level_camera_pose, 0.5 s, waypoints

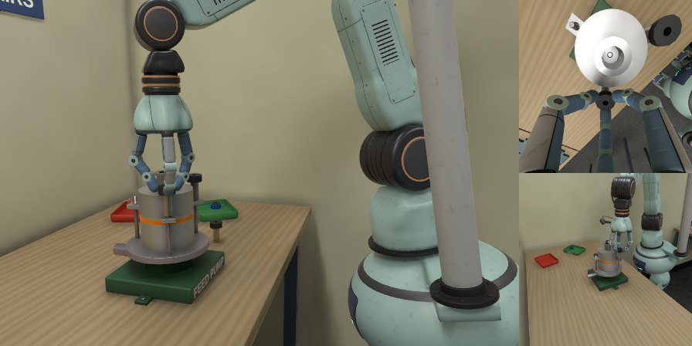R -156 157 656, 0 100 1, 99 0 -15, 23, tips 0 -20 146, 16 9 146, -17 10 146. Base. Camera 356, 0 20 98, 100 0 0
R461539414500600501599500485023t500500500i500500500m500500500 B500500500

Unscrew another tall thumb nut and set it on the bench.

R461538414500600500600500495034t500494500i505503500m495503500
